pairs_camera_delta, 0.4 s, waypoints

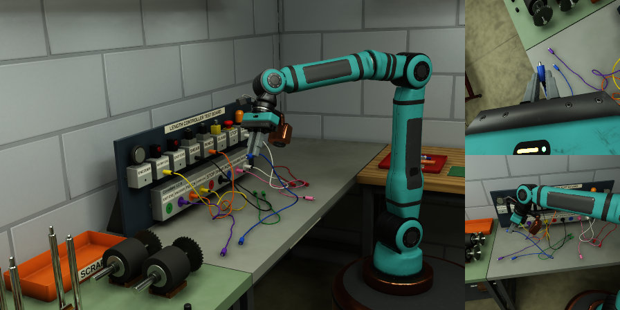R 61 -8 1569, -23 95 -21, -74 -3 68, 13. Camera 668, -5 -97 -25

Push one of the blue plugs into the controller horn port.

position x=+0 y=-104 z=+54 rotation rx=-2.5 ry=+14.4 rz=+2.6 grip=-13
